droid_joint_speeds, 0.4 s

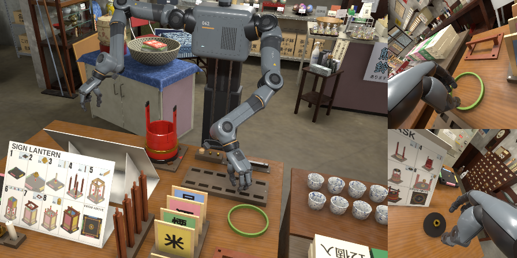R joints 9 101 -48 113 33 -41 95, 491 -507 228, 0 0 -100, 82 -57 0, 33, tips 17 12 124, 27 80 125, 6 44 75, -13 41 66. L joints 45 22 -55 54 8 -75 100, 701 237 128, 5 8 -100, -60 -79 -10, 20, tips 17 -28 123, 25 -65 125, 6 -65 125, -13 -40 66. Torso joints 827. Base. Camera 1661 328 938, -82 -23 -51, -29 96 4

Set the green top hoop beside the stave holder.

[-0.01, 0.00, 0.01, 0.00, -0.01, 0.00, 0.01, 0.66, 0.000, 0.000, 0.000, 0.000, 0.000, 0.000, 0.000, 0.000, 0.000, 0.000, 0.000, 0.000, -0.01, 0.01, 0.00, 0.01, 0.00, 0.00, 0.01, 0.79, 0.000, 0.000, 0.000, 0.000, 0.000, 0.000, 0.000, 0.000, 0.000, 0.000, 0.000, 0.000, -0.090, 0.000, 0.000, 0.000]
